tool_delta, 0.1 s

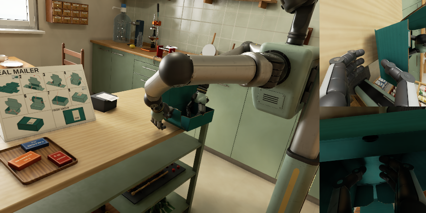R 257 532 1308, -21 94 -28, 72 -4 -69, 30, tips 0 -25 145, 23 23 146, 0 23 147, -23 23 147. L 89 494 1129, 33 68 66, 65 -67 36, 40, tips 0 29 145, 23 -28 147, 0 -28 147, -23 -28 147. Base. Camera 1380, 4 35 93, 99 -12 0

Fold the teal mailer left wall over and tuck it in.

R505501510501499499501t500500500i500509504m500500500r500500500 L507552519506500500501t500500500i500500500m500500500r500501500 B500500500
